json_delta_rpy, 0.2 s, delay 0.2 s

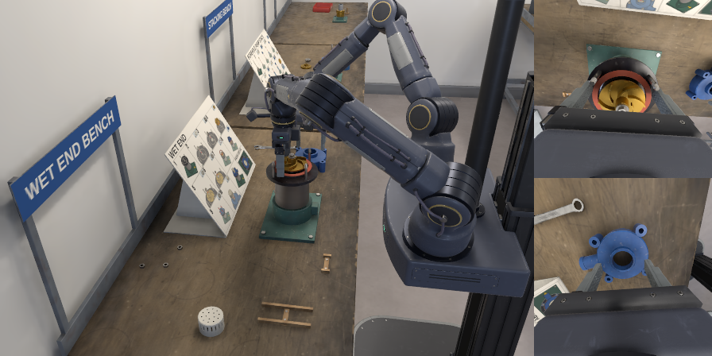R 423 -407 80, 0 0 -100, -99 10 0, 76. L 466 -84 190, 0 0 -100, 0 -100 0, 109. Base. Camera 269 1134 888, 17 -84 -52, -98 -18 -3

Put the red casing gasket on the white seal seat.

{"left": {"position": {"x": -0.3, "y": 0.2, "z": -2.6}, "grip": 1.00}}
